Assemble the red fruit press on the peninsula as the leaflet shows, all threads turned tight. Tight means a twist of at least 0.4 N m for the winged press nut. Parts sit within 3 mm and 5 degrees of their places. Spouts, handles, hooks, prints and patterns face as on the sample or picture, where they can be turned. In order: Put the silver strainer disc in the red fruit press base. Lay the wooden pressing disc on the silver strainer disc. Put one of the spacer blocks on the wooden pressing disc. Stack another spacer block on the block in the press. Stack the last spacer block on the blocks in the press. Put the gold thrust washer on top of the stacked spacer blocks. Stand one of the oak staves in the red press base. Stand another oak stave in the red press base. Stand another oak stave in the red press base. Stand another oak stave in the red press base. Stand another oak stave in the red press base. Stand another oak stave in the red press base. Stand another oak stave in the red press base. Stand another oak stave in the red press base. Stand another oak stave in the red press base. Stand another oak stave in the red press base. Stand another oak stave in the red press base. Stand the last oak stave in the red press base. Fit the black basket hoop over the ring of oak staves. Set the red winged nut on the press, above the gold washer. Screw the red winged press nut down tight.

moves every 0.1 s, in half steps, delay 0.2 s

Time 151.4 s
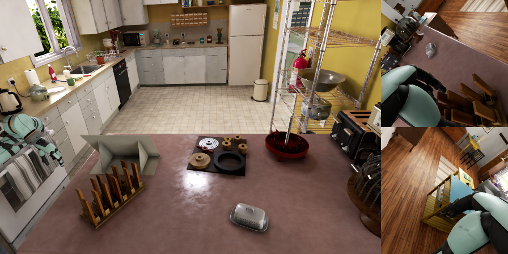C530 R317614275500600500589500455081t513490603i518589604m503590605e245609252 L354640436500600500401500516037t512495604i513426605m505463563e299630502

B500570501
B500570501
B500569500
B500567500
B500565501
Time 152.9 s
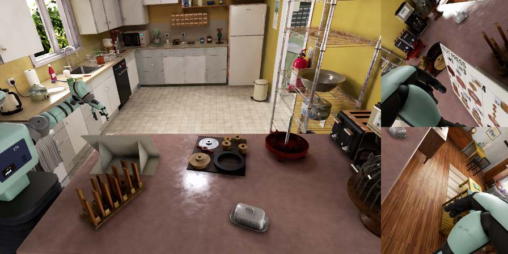C530 R332614368500600500590500456081t513490603i518589604m503590605e260609341 L369640529500600500401500516037t512495604i513426605m505463563e313630591

hold
B500501500
hold
B500503500
B500504500
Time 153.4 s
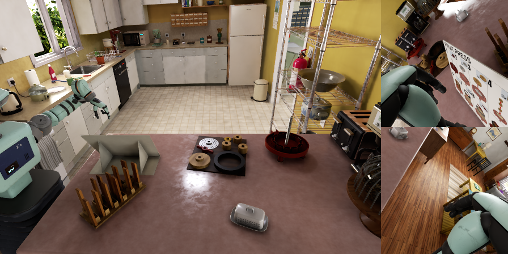C530 R333614369500600501590500456081t513490603i518589604m503590605e260609343 L369639531500600500401500516037t512495604i513426605m505463563e313630593

B500505500
B500506500
B500506500
B500507500
B500508500
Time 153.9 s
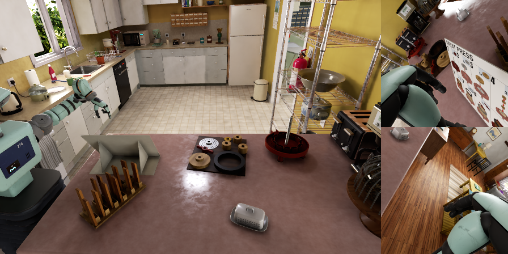C530 R333614372500600500590500456081t513490603i518589604m503590605e261609346 L370640534500600500401500516037t512495604i513426605m505463563e314630595

B500508500
B500508500
B500509500
B500510500
B500510500
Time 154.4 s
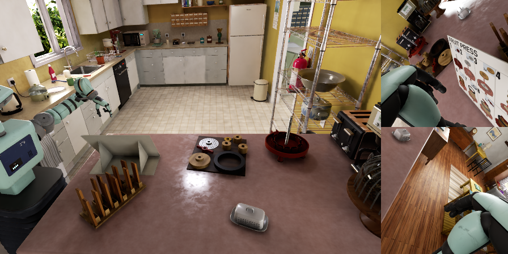C530 R334614377500600500590500456081t513490603i518589604m503590605e261609350 L370640538500600500401500516037t512495604i513426605m505463563e314630600

B500511500
B500511500
B500511500
B500510500
B500510500
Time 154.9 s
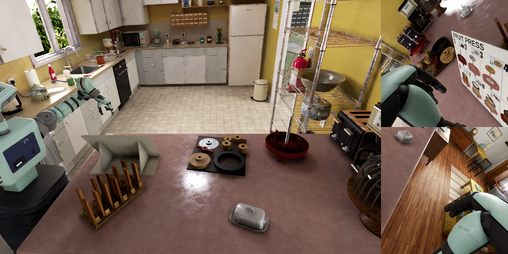C530 R335614382500600500590500456081t513490603i518589604m503590605e262609356 L371640544500600500401500516037t512495604i513426605m505463563e315630606

B500510500
B500510500
B500510501
B500510501
B500509500
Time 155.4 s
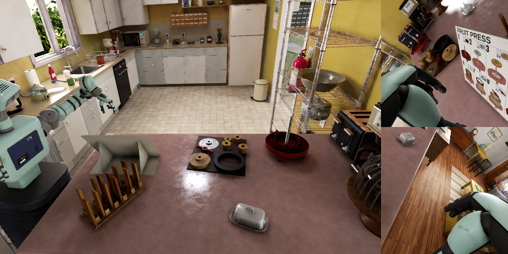C530 R336614388500600500590500456081t513490603i518589604m503590605e263609362 L372640549500600500401500516037t512495604i513426605m505463563e316630611

B500508500
B500508500
B500507500
B500506500
B500506500
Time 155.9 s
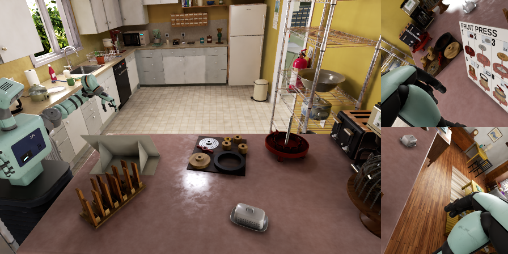C530 R337614393500600500590500456081t513490603i518589604m503590605e264609366 L373640554500600500401500516037t512495604i513426605m505463563e317630616

B500505500
B500504500
B500503500
B500502500
hold
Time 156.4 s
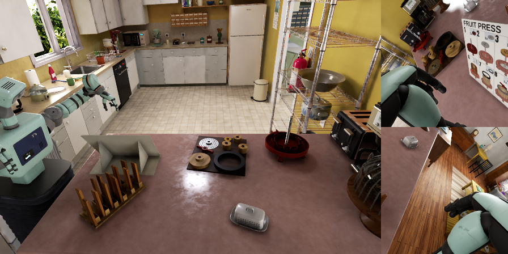C530 R337614396500600500590500456081t513490603i518589604m503590605e265609369 L373640557500600500401500516037t512495604i513426605m505463563e317630618

hold
hold
hold
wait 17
B500499500
B500498500
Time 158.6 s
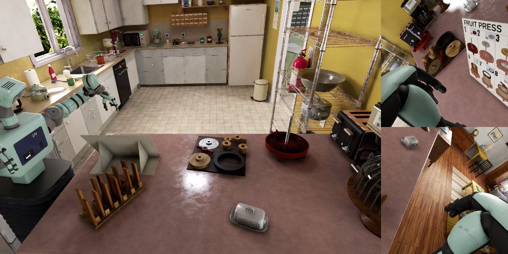C530 R337614396500600500590500456081t513490603i518589604m503590605e265609369 L373640557500600500401500516037t512495604i513426605m505463563e317630619

B500501500
hold
hold
B500501500
B499506500
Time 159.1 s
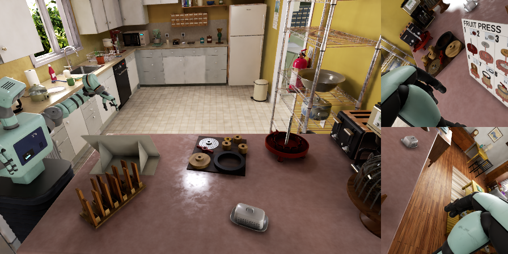C530 R337614396500600500590500456081t513490603i518589604m503590605e265609369 L373640557500600500401500516037t512495604i513426605m505463563e317630619

B498512501
B497517501
B497522501
B496527501
B495533501
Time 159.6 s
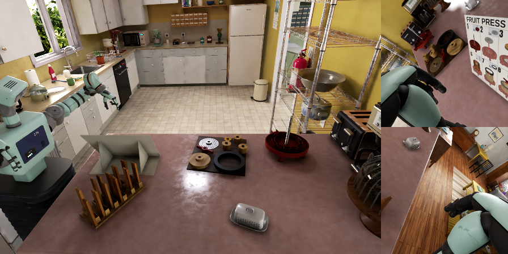C530 R337614403500600501590500456081t513490603i518589604m503590605e265609376 L373639564500600500401500516037t512495604i513426605m505463563e317630626

B494538501
B494542501
B494546501
B493550501
B492554502
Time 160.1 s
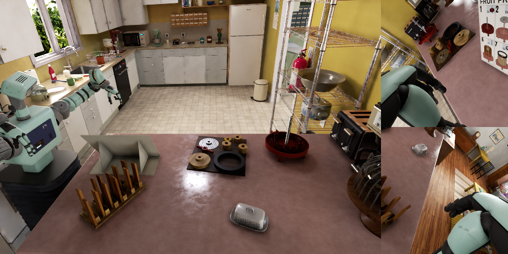C530 R338614425500600501590500456081t513490603i518589604m503590605e266609398 L373639587500600500401500515037t512495604i513426605m505463563e317630648

B491558502
B491561502
B491563502
B490565502
B490568502
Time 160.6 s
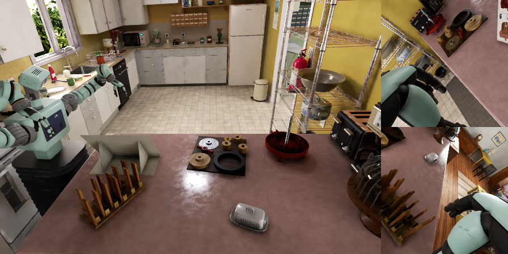C530 R339614459500600500590500457081t513490603i518589604m503590605e267609431 L373640621500600500401500514037t512495604i513426605m505463563e316630681

B490570502
B490571502
B489571502
B489572502
B490572502
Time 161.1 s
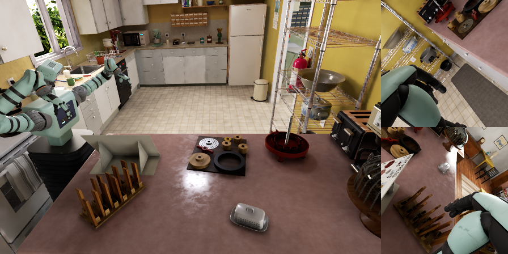C530 R340614499500600500591500458081t513490603i518589604m503590605e268609470 L373640661500600500401500514037t512495604i513426605m505463563e315630721

B491572502
B490571502
B490569502
B490567502
B490566502
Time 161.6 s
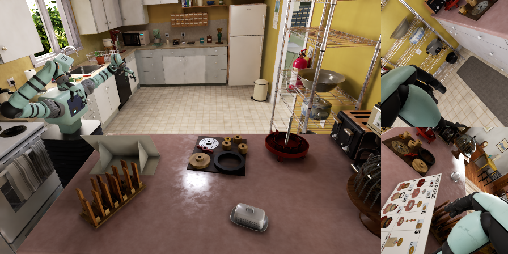C530 R341614540499600500591501458081t513490603i518589604m503590605e269609510 L373640703500600500401500513037t512495604i513426605m505463563e314630761

B490563502
B490560502
B491557502
B492553502
B493549502
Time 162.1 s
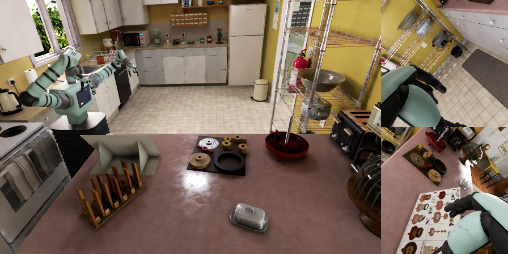C530 R340614575500600500591500459081t513490603i518589604m503590605e269609545 L370640738500600500401500512037t512495604i513426605m505463563e312630797

B494546501
B494541501
B494536501
B495532501
B497527501
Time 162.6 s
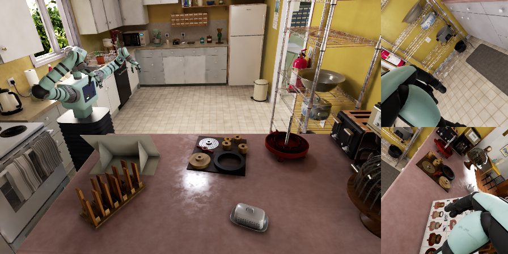C530 R340614601500600500591500460081t513490603i518589604m503590605e269609570 L370640764500600500401500512037t512495604i513426605m505463563e311630822

B497522501
B498516500
B499511500
hold
B500502499
